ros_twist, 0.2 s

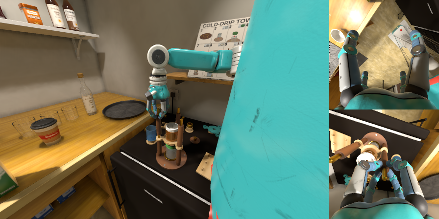R 357 -402 234, 0 1 -100, 88 -48 0, 16, tips 0 -14 123, 15 0 123, 0 15 123, -14 0 123. L 477 103 428, 0 0 -100, 0 -100 0, 126, tips 0 73 123, 73 0 123, 0 -73 123, -73 0 123. Base. Head -58 25. Camera 125 -78 444, 48 -77 -42, -85 -53 0

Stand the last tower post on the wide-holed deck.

right_twist: {linear: {x: -0.003, y: 0.001, z: -0.029}, angular: {x: 0.00, y: 0.00, z: 0.00}}
right_gripper: {position: 0.002}
right_thumb: {thumb_x: 0.000, thumb_y: 0.000, thumb_z: 0.000}
right_index: {index_x: 0.000, index_y: 0.000, index_z: 0.000}
right_middle: {middle_x: 0.000, middle_y: 0.000, middle_z: 0.000}
right_ring: {ring_x: 0.000, ring_y: 0.000, ring_z: 0.000}
left_twist: {linear: {x: 0.000, y: 0.000, z: 0.000}, angular: {x: 0.00, y: 0.00, z: 0.00}}
left_gripper: {position: 0.126}
left_thumb: {thumb_x: 0.000, thumb_y: 0.000, thumb_z: 0.000}
left_index: {index_x: 0.000, index_y: 0.000, index_z: 0.000}
left_middle: {middle_x: 0.000, middle_y: 0.000, middle_z: 0.000}
left_ring: {ring_x: 0.000, ring_y: 0.000, ring_z: 0.000}
cmd_vel: {linear: {x: 0.000, y: 0.000}, angular: {z: 0.00}}
head: {pan: 0.00, tilt: 0.00}
